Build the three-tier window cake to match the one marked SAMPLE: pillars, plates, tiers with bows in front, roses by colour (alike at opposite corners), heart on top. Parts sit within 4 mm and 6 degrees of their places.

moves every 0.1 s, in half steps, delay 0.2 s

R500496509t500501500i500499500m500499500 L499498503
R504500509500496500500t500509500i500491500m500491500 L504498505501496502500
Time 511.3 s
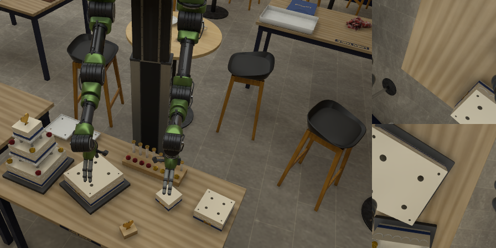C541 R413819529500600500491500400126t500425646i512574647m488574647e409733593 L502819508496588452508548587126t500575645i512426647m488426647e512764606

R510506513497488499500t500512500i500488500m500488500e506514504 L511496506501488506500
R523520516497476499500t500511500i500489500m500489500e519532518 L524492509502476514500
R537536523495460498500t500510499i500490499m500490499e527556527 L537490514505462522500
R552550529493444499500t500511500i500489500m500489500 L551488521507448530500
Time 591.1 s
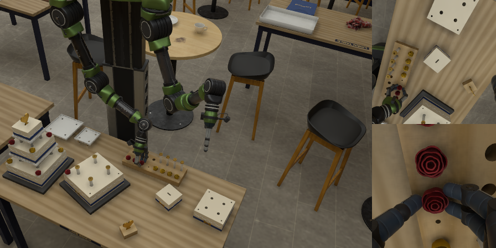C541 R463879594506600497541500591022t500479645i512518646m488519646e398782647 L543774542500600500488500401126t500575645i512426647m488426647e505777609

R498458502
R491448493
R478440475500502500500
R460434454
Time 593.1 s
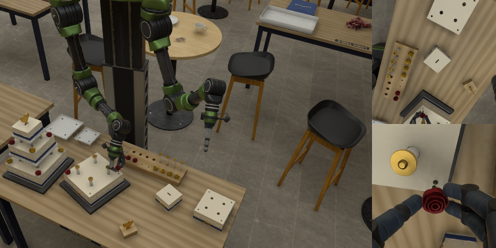C541 R436854561506600497545500589022t500479645i512518646m488519647e384785644 L543774543500600500488500401126t500575645i512426647m488426647e505777609

R500502502504500499500
R500508502506500497500
R500512502506500497500
R500514502
R498516502
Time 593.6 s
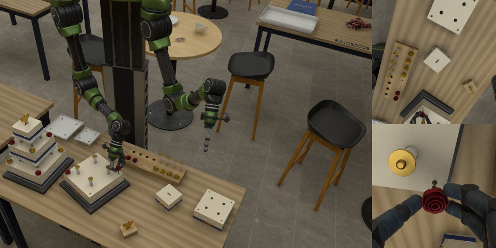C541 R436855561507600499545498589022t500479645i512518646m488519647e385785643 L543774543500600500488500401126t500575645i512426647m488426647e505777609

R498516502
R498518502
R498520502
R498522502
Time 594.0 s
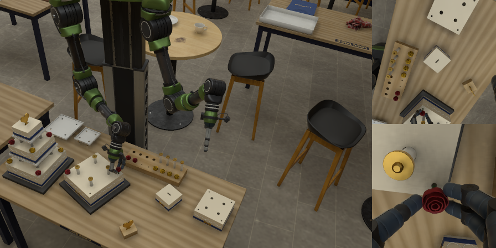C541 R436858561507600499545497589022t500479645i512518646m488519647e385785642 L543774542500600500488500401126t500575645i512426647m488426647e505777609

R498524502
R498522502
R498518500
hold
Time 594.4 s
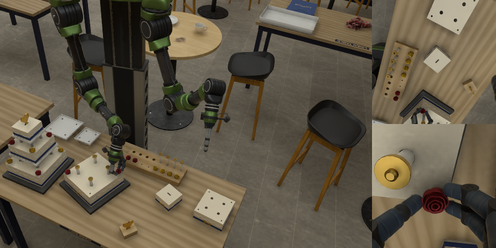C541 R436862561507600500545497589022t500479645i512518646m488519647e386785641 L543774542500600500488500401126t500575645i512426647m488426647e505777609

hold
R498502502t500506499i500493498m500491497
hold
hold
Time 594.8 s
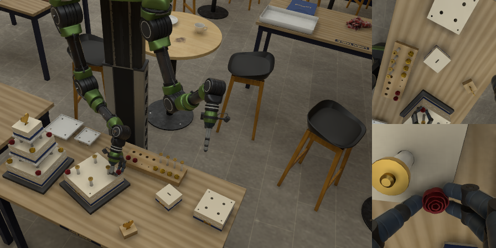C541 R436863561507600499545497589022t500480645i512518646m488519647e386785641 L543774543500600500488500401126t500575645i512426647m488426647e505777609

Rt500503499i500497499m500496499
R498500502t500500499i500501500m500501500
Rt500499500i500502500m500502500
Rt500498500i500503500m500503500
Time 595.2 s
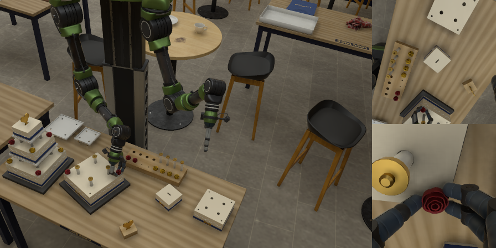C541 R436863561507600499545497589023t500479645i512519646m488519646e386785641 L543774543500600500488500401126t500575645i512426647m488426647e505777609

Rt500496500i500504500m500504500
Rt500494500i500506500m500507500
Rt500493500
Rt500493501
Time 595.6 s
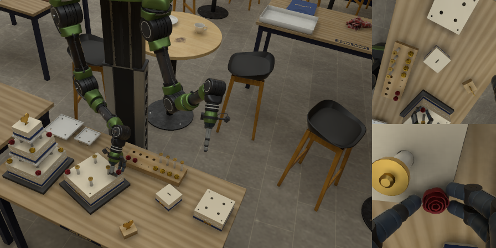C541 R436863561507600499545497589031t500475645i512523646m488524647e386785641 L543774542500600500488500401126t500575645i512426647m488426647e505777609

R500496500t500494501i500502500m500501500 L497500505t500496500i500504500m500504500
R500486500 L495510507500504500500t500488500i500512500m500512500
R498470502 L490524512500510500500t500488500i500512500m500512500
R493442507500504502500t500502500 L481548519500518500500t500489500i500511500m500511500
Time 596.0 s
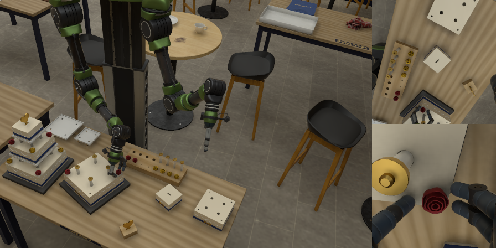C541 R436863561507600499545497589041t500468646i512527646m488527647e386785641 L543774543500600500487500401122t500570646i512431647m488431647e505777609

R485416517498508502500t500504500 L472570529500526500500t500489500i500511500m500511500
R463404536499518504500 L463594536502536502500t500489500i500511500m500511500
R438404557501528504500 L457612544502542502500t500489500i500511500m500511500
R413418573503536504500 L453622546502546502500t500489500i500511500m500511500
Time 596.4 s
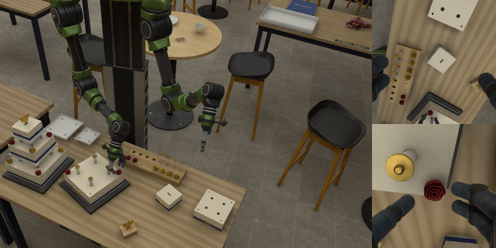C541 R434852563506600498549498587039t500471646i512527646m488527647e383786644 L539784546500600501475501403093t500555646i512446647m488446647e500781615

R394436582502542502500 L451628549502548502500t500489500i500511500m500511500
R382456586502546502500 L451630549500548502500t500489500i500511500m500511500
R377470589505548503500 L451632549500550502500t500489500i500512500m500512500
R373478590505548503500 L451632549501548504500t500488500i500512500m500512500
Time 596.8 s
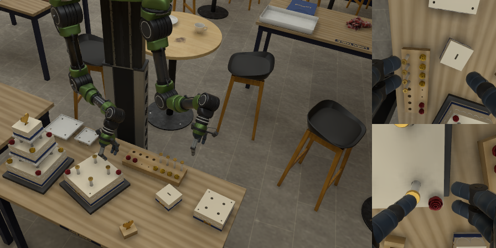C541 R420841574505600498566498575038t500472646i512527646m488527647e373789656 L532804553499600502451502413066t500542646i512459647m488459647e491786627

R373482590505548503500 L451632549503548504500t500499500i500501500m500501500
R371486590503548504500 L451632549503548504500t500490498i500508499m500508499
R371488590503548504500 L451632547502548502500t500496500i500504500m500504500
R371490590503548504500 L453632546500546502500t500491498i500507499m500507499
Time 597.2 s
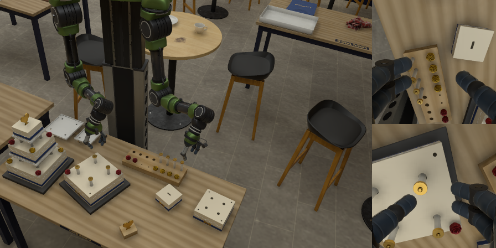C541 R400837588503600499583498556038t500472646i512527646m488527647e363789669 L525825560498600504430502429049t500533646i512467647m488467647e484788635

R371490590503548504500 L455632544500544502500t500480494i500516496m500516496
R373490590503548504500 L459634543501542504500t500495499i500504499m500504499
R375490590503548504500 L460634541501540504500t500505502i500497501m500497501
R384492584501544504500 L467624534501534504500i500493502m500493502
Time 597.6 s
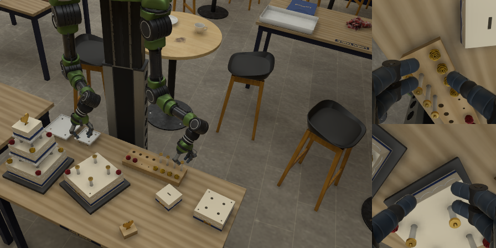C541 R380836602502600499595498533038t500472646i512527646m488527647e356786685 L518847567498600505414501448020t500517642i512480644m488480644e480789640

R397492574501540504500 L474612527500526502500
R418494558500530502500 L485588517
R440496542500522502500 L491564510500508500500
R464498526 L497536505
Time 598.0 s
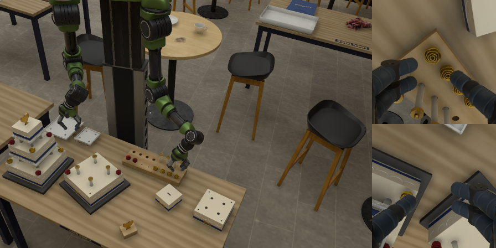C541 R363834614501600499599499511038t500472646i512527646m488527647e358781699 L513865572497600506407500463037t500527646i512474646m488474646e479789641

R482500513500506502500
hold
R498500502
hold
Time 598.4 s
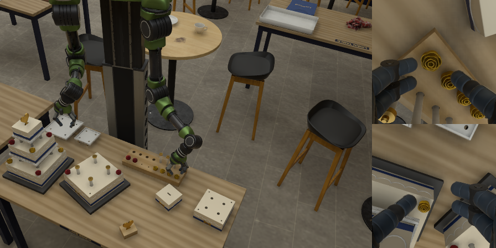C541 R358834617500600500600500505038t500472646i512527646m488527647e360780703 L513870572497600506407500464037t500527646i512473646m488473646e480789640

hold
hold
L500500500
L502500500
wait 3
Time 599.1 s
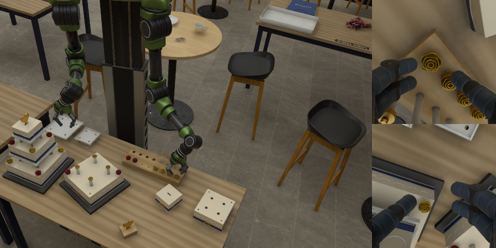C541 R358834617500600500600500505038t500472646i512527646m488527647e360780703 L513870572497600506407500464037t500527646i512473646m488473646e480789640

hold
L502510502
L502520502502500500500
L502534502
L502542502
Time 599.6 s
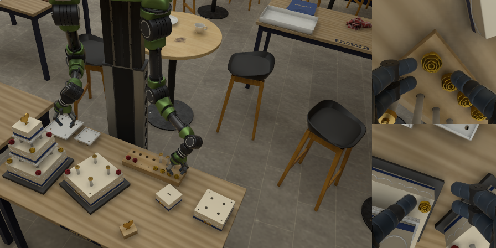C541 R358834617500600500600500505038t500472646i512527646m488527647e360780703 L513871572498600506407500464037t500528646i512473646m488473646e481789639

L500542502
L500534502
hold
hold
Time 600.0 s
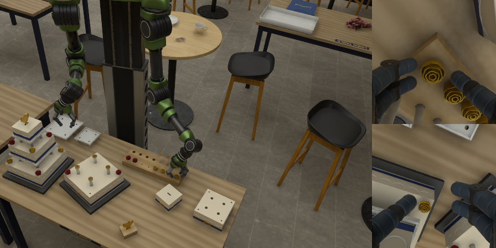C541 R358834617500600500600500505038t500472646i512527646m488527647e360780703 L514878572498600507407500464037t500528646i512473646m488473646e482788637

L500502502
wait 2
Lt500496500i500504500m500504500
Lt500495500i500510500m500510500
Lt500495500i500506500m500506500
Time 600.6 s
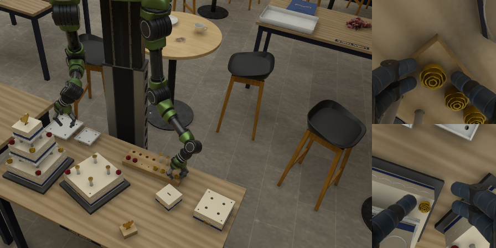C541 R358834617500600500600500505038t500472646i512527646m488527647e360780703 L514879572498600507407500464036t500527646i512474646m488474646e483788636

Lt500495500i500505500m500505500
Lt500495500i500503500m500503500
Lt500498500i500501500m500501500
Lt500496498i500503499m500504499
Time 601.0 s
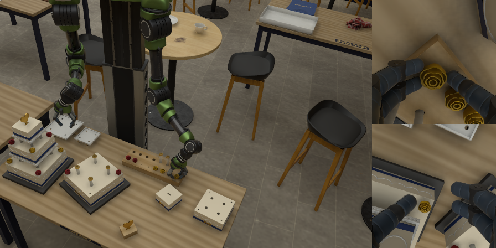C541 R358834617500600500600500505038t500472646i512527646m488527647e360780703 L514879572498600507407500464024t500521646i512481647m488481647e483788636

Lt500493497i500506498m500507498
L498498500t500492497
L500488500i500507498m500508498
L500476500
L500460500
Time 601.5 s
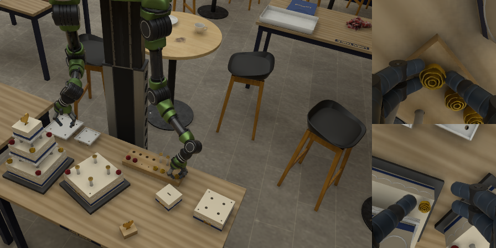C541 R358834617500600500600500505038t500472646i512527646m488527647e360780703 L514879572498600507407500464022t500520645i512482646m488481647e483788637

L494452501
L474448490
L449450476
L417456463500502500500
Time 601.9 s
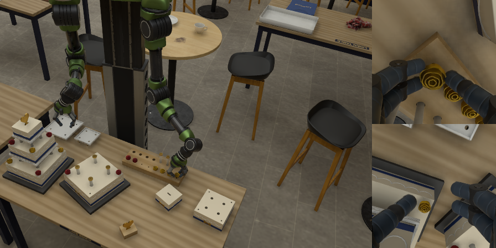C541 R358834617500600500600500505038t500472646i512527646m488527647e360780703 L513873572498600507407500464022t500520645i512482646m488482647e481789639

L395460454
L378464447
L372466446498502502500
L368470447
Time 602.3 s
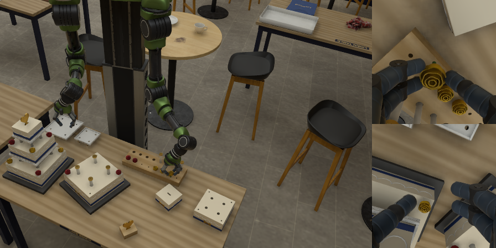C541 R358834617500600500600500505038t500472646i512527646m488527647e360780703 L501866566498600507407501464022t500520645i512482646m488482647e478789642

L368470447498502502500
L365472445
L367472445
L365474445
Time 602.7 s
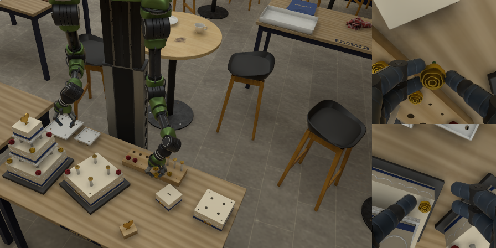C541 R358834617500600500600500505038t500472646i512527646m488527647e360780703 L480861557498600507406501465021t500520645i512482646m488482647e477789641

L365476445500502502500
L365476445
L365476445
L365478445498502502500
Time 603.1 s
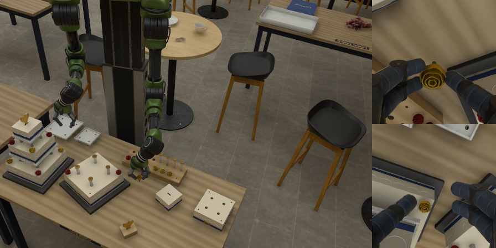C541 R358834617500600500600500505038t500472646i512527646m488527647e360780703 L459858549498600507406501466021t500520645i512482646m488482647e476788634

L365476445
L365478445
L366480447
L366482447
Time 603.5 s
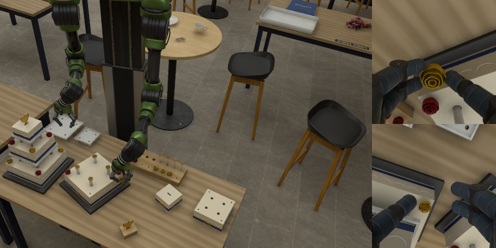C541 R358834617500600500600500505038t500472646i512527646m488527647e360780703 L438854540498600507406501467021t500520645i512482646m488482647e472787624

L368486451500502502500
L379490455
L396498462
L429508475
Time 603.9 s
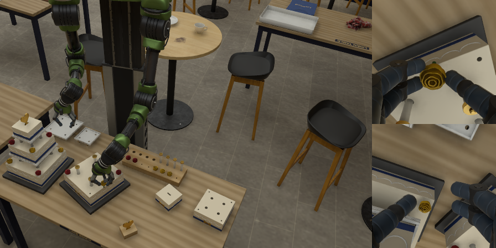C541 R358834617500600500600500505038t500472646i512527646m488527647e360780703 L417852531498600508405501468021t500520645i512482646m488482647e463782611

L459518486
L483516497498500500500
hold
hold
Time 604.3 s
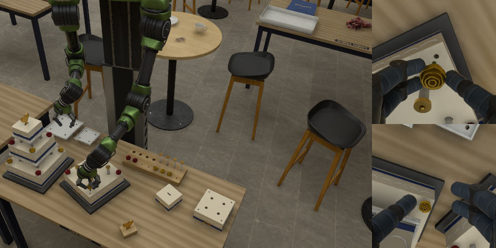C541 R358834617500600500600500505038t500472646i512527646m488527647e360780703 L405854527498600508405500468021t500520645i512482646m488482647e458778605

hold
Lm500508497
hold
L502502500
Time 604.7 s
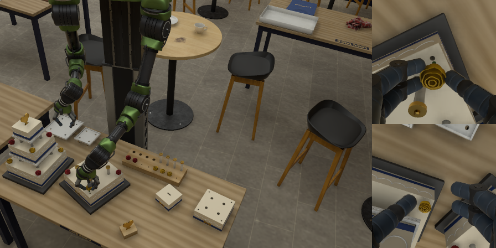C541 R358834617500600500600500505038t500472646i512527646m488527647e360780703 L405854527498600507405500468021t500520645i512482646m488482647e458778605

L504504499503500495500
L504508499505500495500
L504512499
L502516500
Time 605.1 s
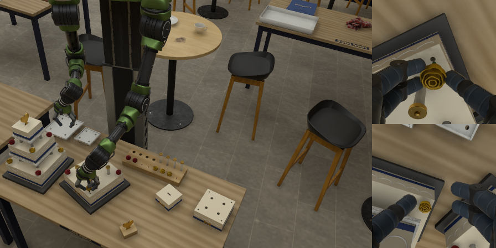C541 R358834617500600500600500505038t500472646i512527646m488527647e360780703 L405855527499600508405502468021t500520645i512482646m488482646e457777603

L502520502
L500522502
L500526502
L500526502
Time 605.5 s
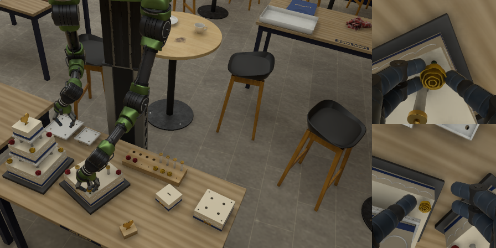C541 R358834617500600500600500505038t500472646i512527646m488527647e360780703 L406858526500600510405503468021t500520645i512482646m488482646e457776602

L500524502
L500518502
hold
hold
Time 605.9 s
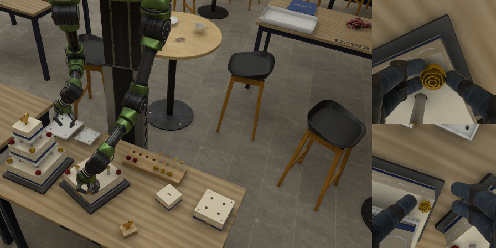C541 R358834617500600500600500505038t500472646i512527646m488527647e360780703 L405862526500600510405503468021t500520645i512482646m488482646e456775600

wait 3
Lt500495499i500505499m500506498
Lt500498500i500502500m500502500
L502498502t500501500i500499500m500499500
Lt500502500i500498500m500498500
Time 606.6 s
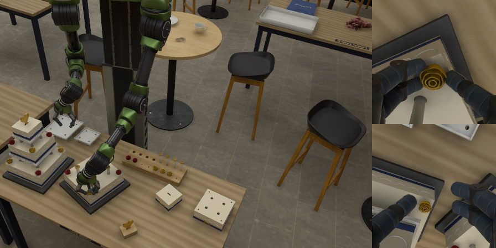C541 R358834617500600500600500505038t500472646i512527646m488527647e360780703 L405863526500600509405503468022t500521645i512482647m488482647e456775600

Lt500503500i500496500m500497500
Lt500504500i500495500m500496500
Lt500505500i500493500m500493500
hold
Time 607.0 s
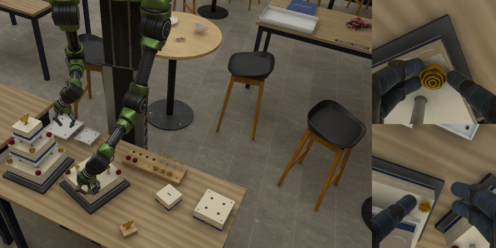C541 R358834617500600500600500505038t500472646i512527646m488527647e360780703 L406863526500600509405503468029t500524645i512478647m488479647e456775600

hold
L500486500
L502474502
L509458505
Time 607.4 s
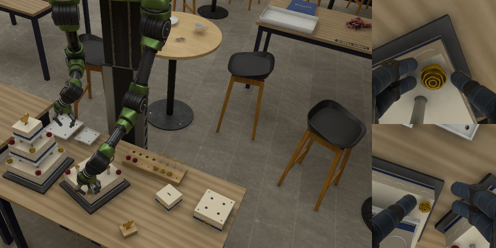C541 R358834617500600500600500505038t500472646i512527646m488527647e360780703 L406863526500600509405503468038t500528645i512473647m488473647e456775600

L522450513
L547454527498500502500
L576466540
L602482554498498502500
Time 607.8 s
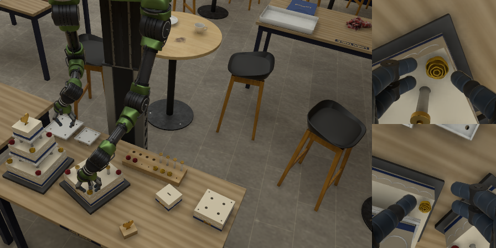C541 R358834617500600500600500505038t500472646i512527646m488527647e360780703 L408856528500600509405503468038t500528645i512473647m488473647e459778605

L618492562
L625502567
L627508568500498500500
L627514568
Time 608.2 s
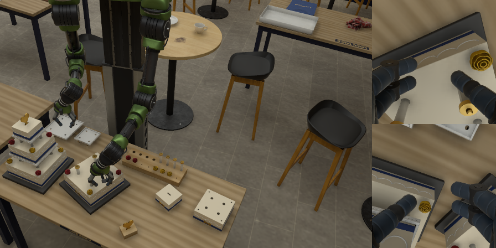C541 R358834617500600500600500505038t500472646i512527646m488527647e360780703 L425854536498600508406501467038t500528645i512473647m488473647e468785619

L627516568
L626518566500498500500
L626518566
L626520566
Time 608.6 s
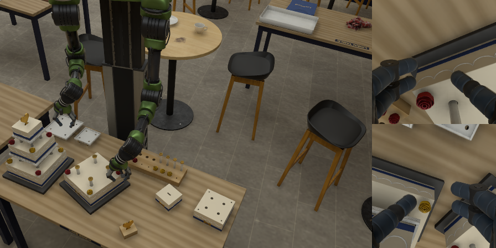C541 R358834617500600500600500505038t500472646i512527646m488527647e360780703 L445856547498600508406501466038t500528645i512473647m488473647e475788633

L627520568500498498500
L627520568
L627520568500498498500
L626522566500498498500
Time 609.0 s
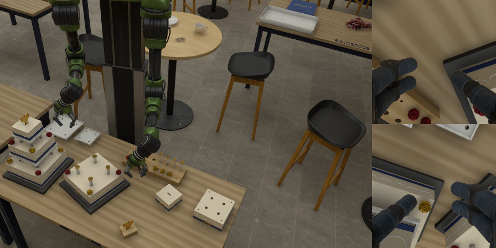C541 R358834617500600500600500505038t500472646i512527646m488527647e360780703 L465859557498600507406500465038t500528645i512473647m488473647e476789643

L626524566
L626526566500498500500
L624526565500498500500
L613526558
